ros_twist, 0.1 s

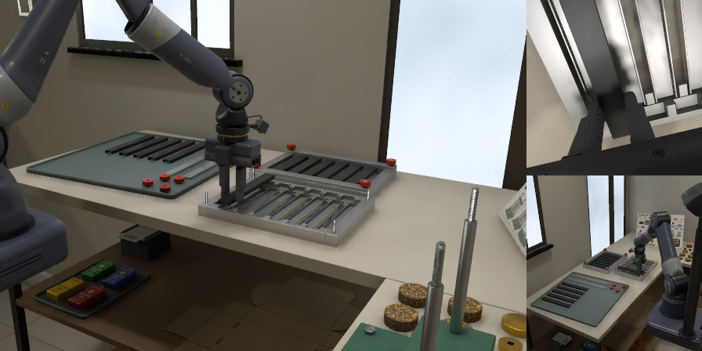R 426 -302 44, -1 0 -100, 1 -100 0, 25. Base. Camera -505 -889 445, 83 46 -31, 49 -87 1

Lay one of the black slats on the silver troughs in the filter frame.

twist: {linear: {x: 0.002, y: 0.000, z: -0.025}, angular: {x: 0.00, y: 0.00, z: 0.00}}
gripper: {position: 0.000}
cmd_vel: {linear: {x: 0.000, y: 0.000}, angular: {z: 0.00}}
